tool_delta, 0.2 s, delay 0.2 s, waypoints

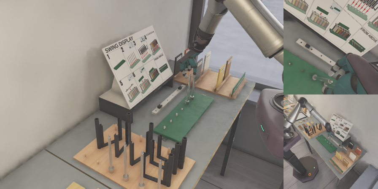R 246 599 1141, 25 95 -19, -76 32 56, 14, tips 15 26 125, 16 67 125, 6 43 74, -10 40 66, -21 39 59. Base. Camera 773, 1 53 85, 100 -1 0

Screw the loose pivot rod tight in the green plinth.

R501500499499477429501t500500500i500500500m500500500r500500500l500500500 B500500500
